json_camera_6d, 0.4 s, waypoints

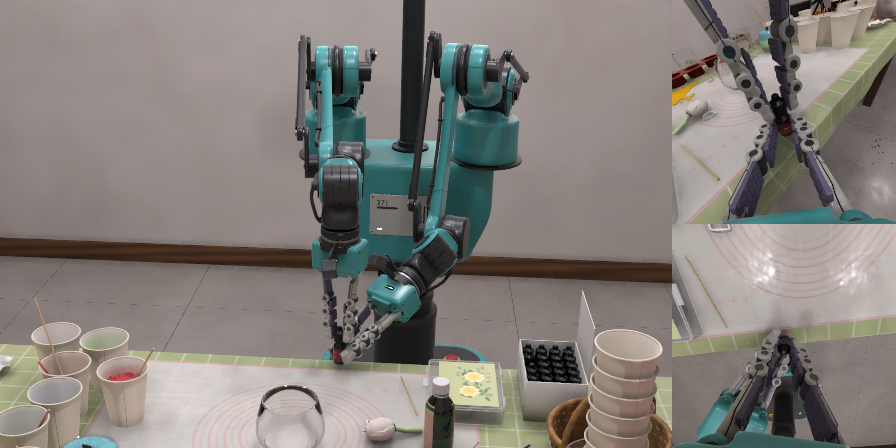R 7 176 1623, 0 93 37, -91 -15 39, 18. L 14 215 1646, -65 61 -45, -70 -26 67, 19. Camera 1585, 0 -93 -37
{"right": {"position": [0.007, 0.176, 1.623], "rotation": [-0.419, 0.332, -0.845, -0.908, -0.154, 0.390], "gripper": 0.018}, "left": {"position": [0.014, 0.215, 1.646], "rotation": [-0.292, -0.748, -0.596, -0.698, -0.259, 0.668], "gripper": 0.019}}

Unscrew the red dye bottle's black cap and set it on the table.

{"right": {"position": [-0.001, 0.145, 1.610], "rotation": [-0.221, 0.355, -0.909, -0.975, -0.081, 0.205], "gripper": 0.000}, "left": {"position": [0.013, 0.215, 1.646], "rotation": [-0.292, -0.748, -0.596, -0.698, -0.259, 0.668], "gripper": 0.000}}
